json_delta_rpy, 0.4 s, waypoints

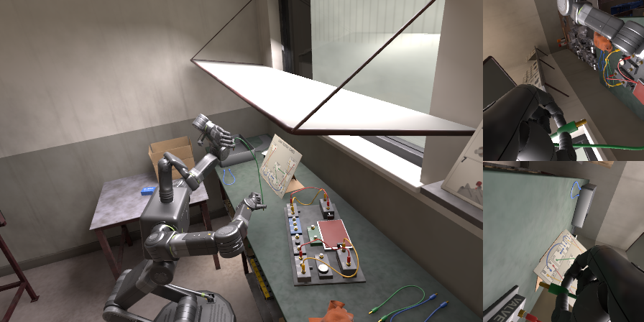R 509 154 127, 76 46 -46, -53 85 -3, 1, tips 18 35 106, 19 57 108, 7 45 63, -10 43 56, -22 42 51. L 407 165 480, 90 1 -43, -1 100 0, 1, tips 19 -35 106, 19 -56 108, 6 -45 63, -10 -44 55, -22 -42 50. Base. Camera 532 -1189 1025, -7 90 -42, 99 2 -13

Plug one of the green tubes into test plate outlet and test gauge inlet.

{"right": {"position": {"x": -2.5, "y": -0.5, "z": 1.9}, "rotation": {"roll": 0.0, "pitch": -0.1, "yaw": 0.0}, "grip": 0.00, "thumb": {"thumb_x": 1.1, "thumb_y": 14.0, "thumb_z": -8.0}, "index": {"index_x": 2.7, "index_y": -14.0, "index_z": -9.0}, "middle": {"middle_x": 0.0, "middle_y": -0.8, "middle_z": 0.6}, "ring": {"ring_x": -0.1, "ring_y": 0.2, "ring_z": -0.1}, "little": {"little_x": 0.4, "little_y": 0.0, "little_z": -0.1}}, "left": {"position": {"x": -3.9, "y": -0.8, "z": 1.6}, "rotation": {"roll": 0.0, "pitch": -0.1, "yaw": 0.0}, "grip": 0.00, "thumb": {"thumb_x": 0.9, "thumb_y": -9.4, "thumb_z": -5.1}, "index": {"index_x": 1.1, "index_y": 9.1, "index_z": -5.2}, "middle": {"middle_x": 0.0, "middle_y": 0.0, "middle_z": 0.1}, "ring": {"ring_x": -0.2, "ring_y": 0.5, "ring_z": 0.5}, "little": {"little_x": 0.4, "little_y": 0.0, "little_z": 0.0}}}
